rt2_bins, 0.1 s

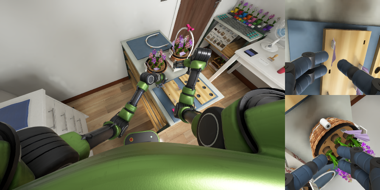R 604 -346 224, 47 49 -73, -7 85 52, 14, tips 0 -16 145, 12 15 147, -12 15 146. L 515 -233 127, 14 -39 -91, 32 -85 41, 13, tips 0 16 145, 12 -14 146, -12 -15 146. Base. Camera 96 -10 804, 45 -6 -89, -13 -99 0

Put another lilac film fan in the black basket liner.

0 128 128 128 128 128 128 227 128 128 128 128 128 128 128 128 128 129 127 123 128 128 128 226 128 128 128 128 128 128 128 128 128 128 128 128
